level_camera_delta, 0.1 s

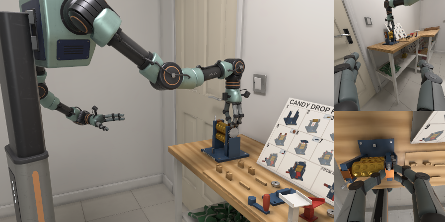R 270 332 1156, 1 100 -3, 39 -3 -92, 15, tips 0 -16 145, 12 16 146, -12 16 146. L -289 408 1464, 90 2 -43, -42 19 -89, 126, tips 0 75 145, 12 -74 147, -12 -74 147. Base. Camera 1339, 0 23 97, 100 2 0

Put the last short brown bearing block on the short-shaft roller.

R500500500500500500503t500498500i500502500m500502500 B500500500
